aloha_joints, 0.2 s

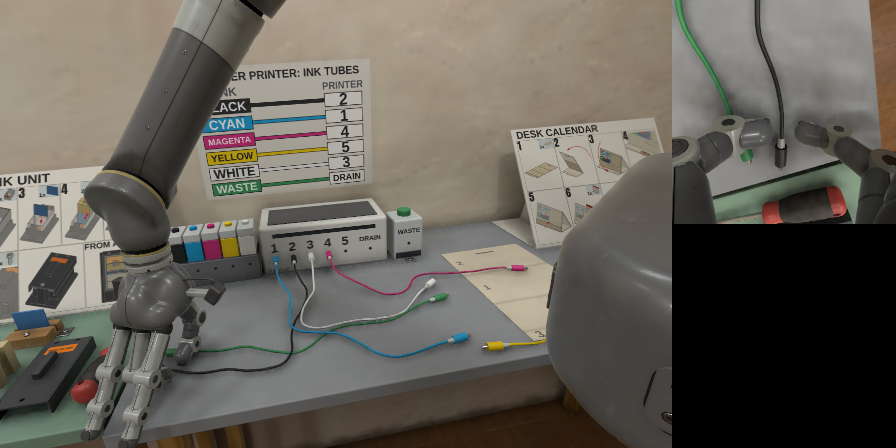R joints -3 64 24 86 -44 43 -92, 622 214 9, -2 4 -100, -54 84 4, 18, tips 0 -22 158, 30 124 157, 0 20 160, -30 119 162. Torso joints 833. Base. Camera 122 332 405, 67 -64 -36, -71 -71 -6
[-0.045, 1.116, 0.426, 1.509, -0.776, 0.758, -1.608, 0.12, 0.000, -0.022, 0.158, 0.030, 0.124, 0.157, 0.000, 0.020, 0.160, -0.030, 0.119, 0.162, 0.833, 0.000, 0.000, 0.000]

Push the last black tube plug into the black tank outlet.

[-0.054, 1.135, 0.428, 1.470, -0.776, 0.779, -1.623, 0.12, 0.000, -0.022, 0.158, 0.030, 0.125, 0.157, 0.000, 0.020, 0.160, -0.030, 0.122, 0.159, 0.833, 0.000, 0.000, 0.000]
